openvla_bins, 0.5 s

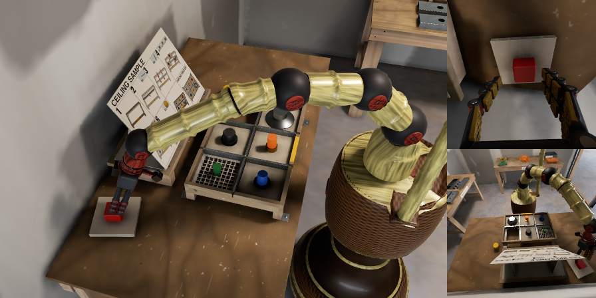R -327 154 1283, -38 60 70, -3 75 -66, 78. Base. Camera 1978, -2 -66 -75

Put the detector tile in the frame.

113 157 152 128 127 127 151 128 128 128
